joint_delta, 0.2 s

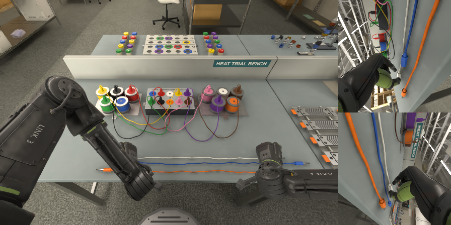R joints 66 69 -123 129 -12 -94 69, 345 -412 21, 13 -78 -61, 99 12 6, 11, tips 15 28 124, 15 64 126, 7 44 75, -10 40 66, -22 39 60. L joints 84 9 -142 124 36 -114 107, 347 203 21, 16 77 -62, -98 17 -5, 10, tips 15 -30 125, 15 -66 126, 6 -43 74, -10 -40 67, -21 -39 59. Torso joints 426. Base. Head 0 50. Camera 99 -2 591, 64 0 -77, 0 -100 0

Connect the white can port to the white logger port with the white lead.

R491494494486486511509493t500504500i501493500m500500500r500500500l500500500 L482511489501450499480492t500494500i501507500m500500500l500500500 B500500500
